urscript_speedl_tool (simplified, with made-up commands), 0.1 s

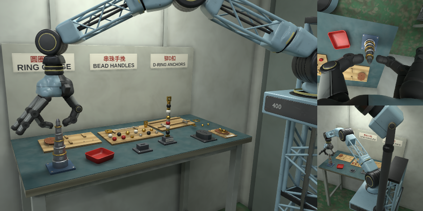R -334 283 887, 2 100 -3, -78 0 -62, 31, tips 0 -28 158, 30 123 158, 0 26 160, -30 124 157. Base. Camera 1257, 1 22 98, 100 -3 0

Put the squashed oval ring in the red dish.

speedl(in_tool([-0.004, -0.034, -0.114, 0.00, 0.00, 0.00]), a=5)
rq_move(204)
set_thumb([0.000, 0.000, 0.000])
set_index([0.000, 0.000, 0.000])
set_middle([0.000, 0.000, 0.000])
set_ring([0.000, 0.016, -0.015])
set_base([0.000, 0.000, 0.00])
